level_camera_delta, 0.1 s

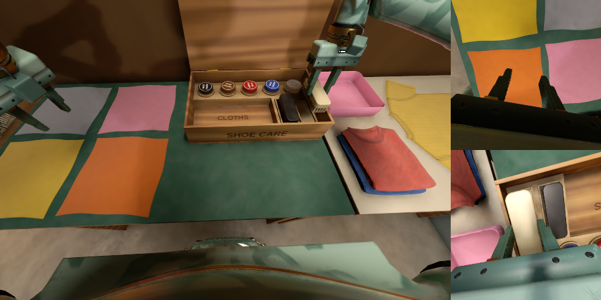R 278 302 383, 1 98 -22, -100 0 -4, 41. L -391 255 236, -21 98 6, 31 1 95, 50. Base. Head -3 60. Camera 1196, 0 87 50, 100 0 0

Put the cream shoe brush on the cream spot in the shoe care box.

R499501500500500500491 L500500500 B500500500 E500500
